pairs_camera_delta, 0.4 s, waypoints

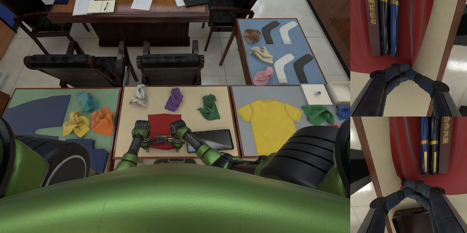R 14 207 995, 0 36 93, 0 -93 36, 0, tips 0 1 139, 12 1 143, -12 2 143. L -184 205 997, 0 36 93, 0 93 -36, 0, tips 0 3 140, 12 -6 144, -12 -5 144. Base. Head 0 69. Camera 1808, 0 -36 -93

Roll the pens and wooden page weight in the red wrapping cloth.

R: position x=+0 y=-13 z=-12 thumb thumb_x=+0 thumb_y=+16 thumb_z=-10 index index_x=+0 index_y=-15 index_z=-8 middle middle_x=+0 middle_y=-15 middle_z=-8 | L: position x=+0 y=-12 z=-13 thumb thumb_x=+0 thumb_y=-19 thumb_z=-11 index index_x=+0 index_y=+17 index_z=-9 middle middle_x=+0 middle_y=+16 middle_z=-8
